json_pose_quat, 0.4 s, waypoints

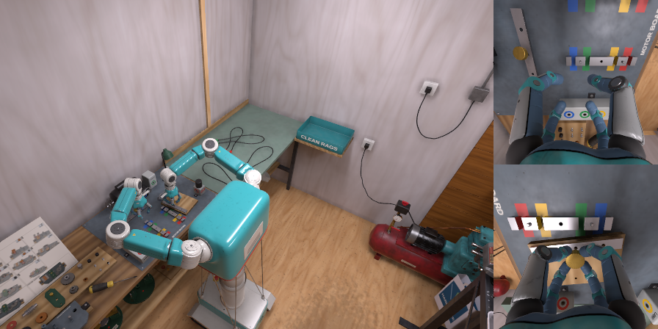R 450 -32 929, 0 1 -100, 68 -73 0, 22, tips 0 -17 123, 16 0 122, 0 18 123, -19 0 123. L 498 156 992, -1 1 -100, -73 -68 0, 50, tips 0 32 124, 33 0 124, 0 -32 123, -32 0 123. Base. Camera -468 750 2226, 36 -67 -65, -86 -51 4
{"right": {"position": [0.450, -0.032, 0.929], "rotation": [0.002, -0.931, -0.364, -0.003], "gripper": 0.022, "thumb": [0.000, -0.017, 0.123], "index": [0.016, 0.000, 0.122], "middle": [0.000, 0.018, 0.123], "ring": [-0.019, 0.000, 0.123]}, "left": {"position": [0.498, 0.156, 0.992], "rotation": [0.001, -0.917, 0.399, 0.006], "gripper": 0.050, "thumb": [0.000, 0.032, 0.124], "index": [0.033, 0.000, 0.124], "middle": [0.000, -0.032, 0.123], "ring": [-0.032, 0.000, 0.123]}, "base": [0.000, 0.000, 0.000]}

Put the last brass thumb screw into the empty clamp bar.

{"right": {"position": [0.451, -0.036, 0.922], "rotation": [0.015, -0.931, -0.364, -0.011], "gripper": 0.007, "thumb": [0.000, -0.004, 0.116], "index": [0.003, 0.000, 0.115], "middle": [-0.002, -0.002, 0.112], "ring": [0.000, 0.000, 0.113]}, "left": {"thumb": [0.000, 0.032, 0.123], "index": [0.032, 0.000, 0.124]}}
